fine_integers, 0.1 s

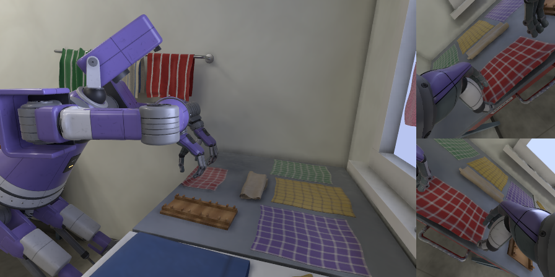R 435 86 836, -13 2 -99, 98 -13 -13, 40, tips 15 19 124, 21 75 126, 4 74 125, -12 74 122. L 455 286 820, -12 4 -99, -95 28 13, 42, tips 15 -18 124, 21 -76 125, 4 -76 125, -12 -76 121. Base. Camera 593 -818 1157, -11 97 -21, 99 12 6
43536,8630,83561,-22908,-20012,1281,3993,1481,1949,12445,2109,7471,12554,368,7414,12485,-1239,7437,12193,45456,28611,81982,18344,-24537,-1556,4249,1495,-1844,12438,2088,-7601,12526,433,-7585,12521,-1223,-7553,12139,0,0,0

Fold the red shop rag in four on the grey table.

44808,5198,85256,-22916,-20375,970,4012,1491,1928,12447,2115,7474,12559,371,7427,12486,-1237,7445,12190,45870,27797,82877,16552,-25965,-1253,4266,1508,-1868,12440,2091,-7533,12525,440,-7550,12525,-1220,-7561,12136,-2,0,-1
